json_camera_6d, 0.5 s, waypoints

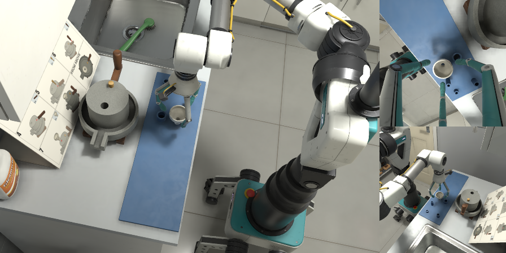R -32 -44 1238, -11 48 87, -28 -85 44, 77, tips 0 -44 200, 39 23 200, -39 23 200. Base. Camera 1932, 11 -48 -87
{"arm": {"position": [-0.032, -0.044, 1.238], "rotation": [-0.954, 0.198, -0.226, -0.281, -0.855, 0.436], "gripper": 0.077, "thumb": [0.000, -0.044, 0.200], "index": [0.039, 0.023, 0.200], "middle": [-0.039, 0.023, 0.200]}, "base": [0.000, 0.000, 0.000]}

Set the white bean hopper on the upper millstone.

{"arm": {"position": [-0.034, -0.039, 1.247], "rotation": [-0.954, 0.198, -0.228, -0.281, -0.855, 0.435], "gripper": 0.058, "thumb": [0.000, -0.034, 0.200], "index": [0.030, 0.017, 0.200], "middle": [-0.031, 0.018, 0.200]}, "base": [0.000, 0.000, 0.000]}
